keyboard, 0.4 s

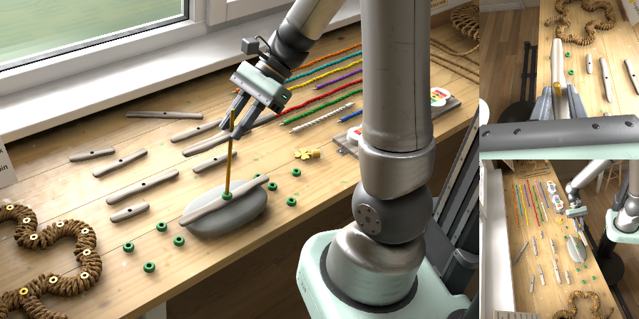R 27 627 822, -52 73 -44, -64 0 77, 24. Base. Camera 1617, 4 65 76, 100 -7 0

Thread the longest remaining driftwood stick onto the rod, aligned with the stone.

> f90 x24
